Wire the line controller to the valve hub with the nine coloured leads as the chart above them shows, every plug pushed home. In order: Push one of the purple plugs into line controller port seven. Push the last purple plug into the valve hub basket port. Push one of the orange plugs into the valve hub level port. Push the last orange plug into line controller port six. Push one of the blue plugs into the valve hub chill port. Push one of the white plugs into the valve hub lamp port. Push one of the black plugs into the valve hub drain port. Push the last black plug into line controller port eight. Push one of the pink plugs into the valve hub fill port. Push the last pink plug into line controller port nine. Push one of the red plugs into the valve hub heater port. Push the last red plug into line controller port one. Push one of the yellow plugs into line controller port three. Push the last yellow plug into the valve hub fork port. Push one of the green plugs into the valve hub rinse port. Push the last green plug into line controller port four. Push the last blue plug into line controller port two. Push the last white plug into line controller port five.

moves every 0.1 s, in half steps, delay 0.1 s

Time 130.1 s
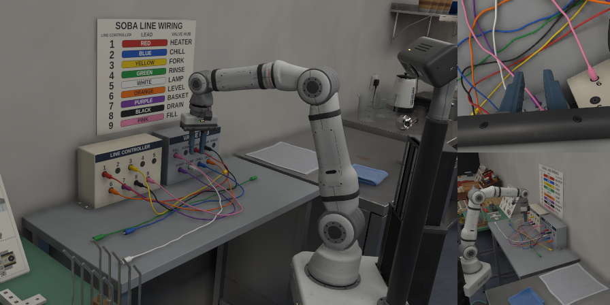C519 R487627631500600499406499465023e566554582

R580500568475530492500
R571502575476530494500
R560506581474530494500
R554510587474530496500
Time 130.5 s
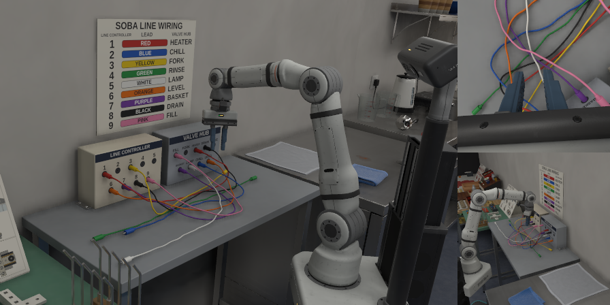C519 R503627645502598481401499487023e567556592

R543514594475530498500
R533518597475530500500
R521524598475528500500
R511528598476528502500
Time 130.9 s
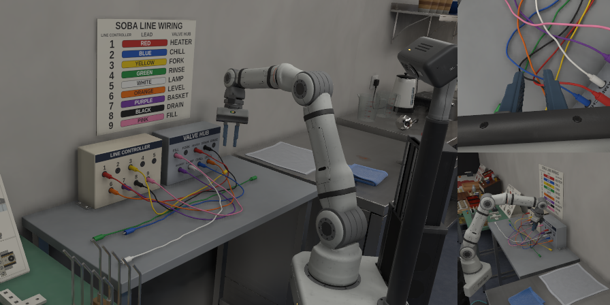C519 R512630665496593462400500509023e563565611

R502536595476530504500
R499544591477530506500
R495558584479526506500
R491570575483522506500
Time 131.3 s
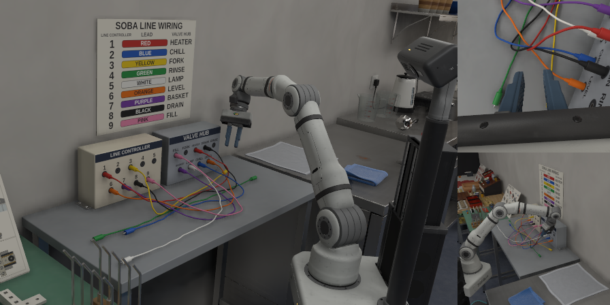C519 R513638685484584449404500529023e561582633

R490578556491512504500
R491586537
R492574519499500498500
R498550507
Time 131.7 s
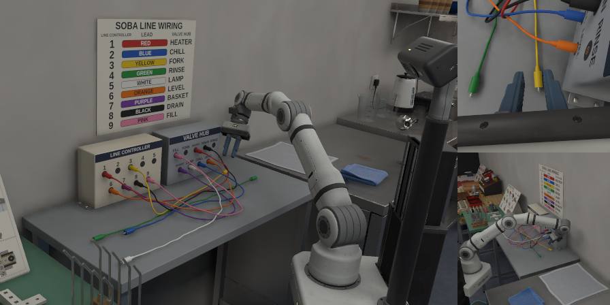C519 R511654695478581445407500536023e559595643

R501526502
hold
hold
R500498500
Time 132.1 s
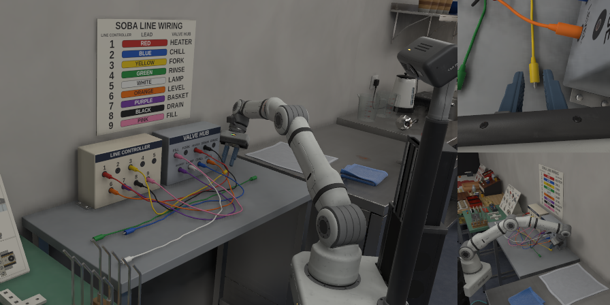C519 R511659696479581445407500536023e559595643

R500502500
R500512500
R500522500
R500528500
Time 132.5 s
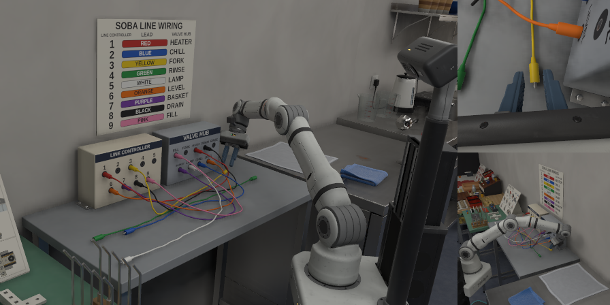C519 R511661696479581445407500536023e559596643

R500528500
R500520500
R500512500
hold
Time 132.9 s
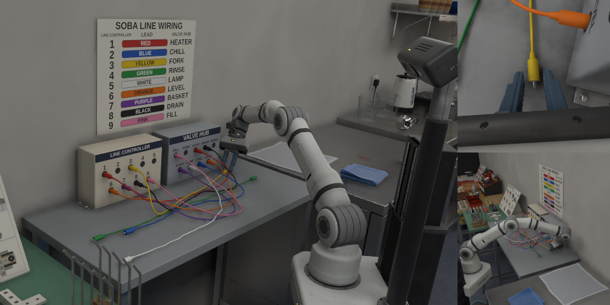C519 R511666696479581445407500536023e558597644

hold
R500500500500500500477
hold
hold
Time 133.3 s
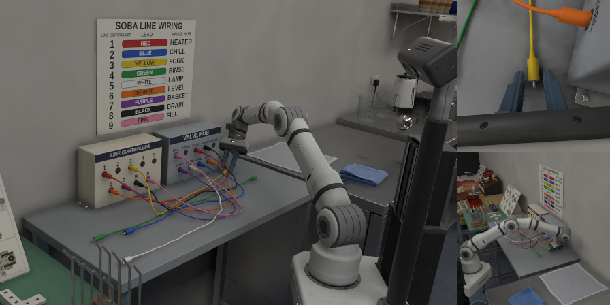C519 R511666696479581445407500536019e558597644

hold
hold
hold
R501498496
R503490470
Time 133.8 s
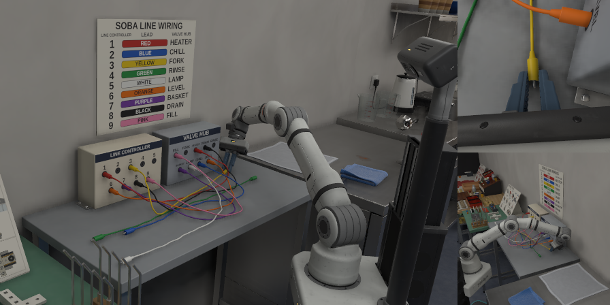C519 R511666696479581445407500536012e559597644

R503484441
R505492431
R504506435
R496510445
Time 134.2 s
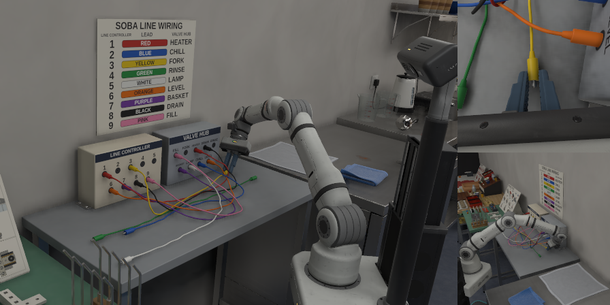C519 R512665687476578443408501540012e560586636

R497502482
hold
hold
hold
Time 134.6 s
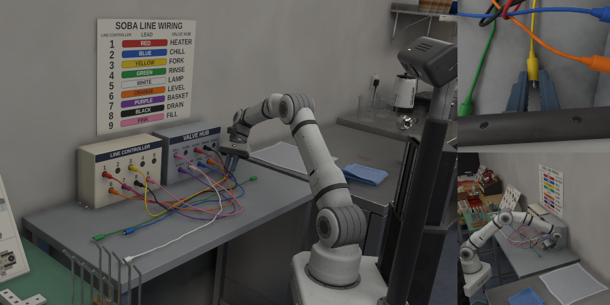C519 R512666682479581445407500536012e560584635

hold
hold
R501500502
hold
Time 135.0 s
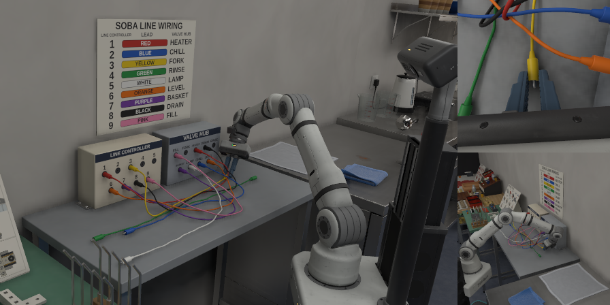C519 R512666682479581445407500536013e560584635

hold
hold
R500498500500500500510
hold
hold
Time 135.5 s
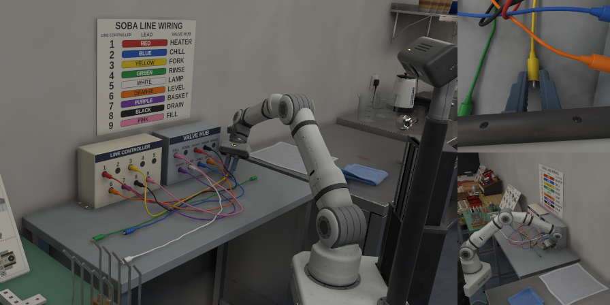C519 R512665682479581445407500536023e560584635

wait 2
R500496500
R500492500506500498500
R500488500517500495500
R501488498527500493500
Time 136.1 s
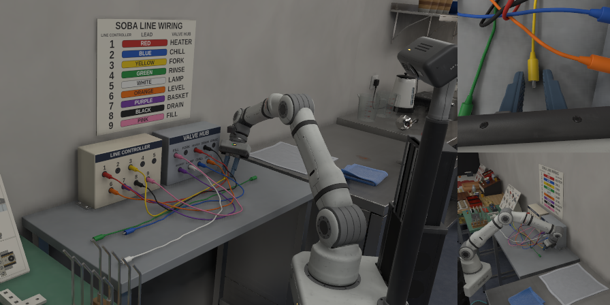C519 R512665682479583448407500537023e560582632

R499486498535502493500
R499488498539502492500
R499486498541500489500
R499486498541502489500
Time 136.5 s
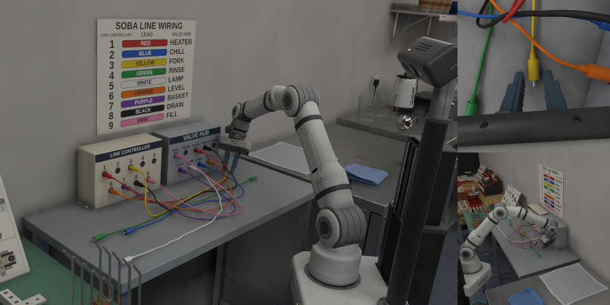C519 R512662682484594470407496537023e562572621

R499486498541502489500
R501488496539502490500
R500488494539502490500
R500492492541504489500
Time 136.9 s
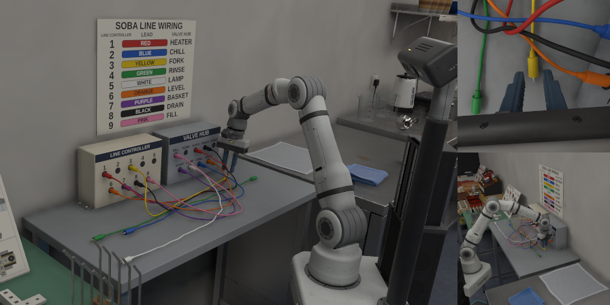C519 R512660681491600498407493536023e563563608

R499494490541504491500
R498498492537504490500
R501502496531504492500
R499504498523502494500
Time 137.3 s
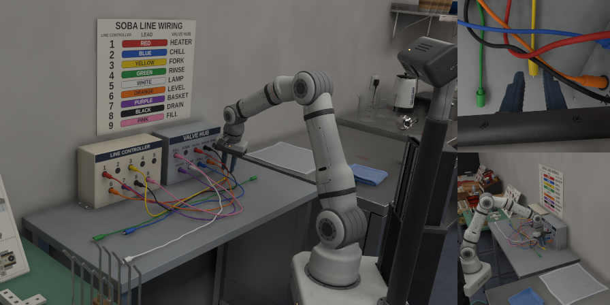C519 R512659680499597526408489536023e564559599

hold
hold
hold
R500496500491500504500
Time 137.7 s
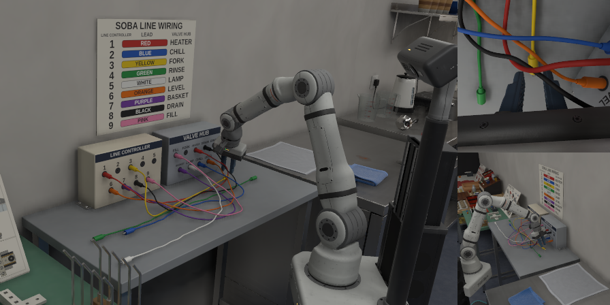C519 R512659680500594533407488536023e564559598

R500494500480498511500
R501494498471498516500
R499492496467496517500
R496494493465496517500
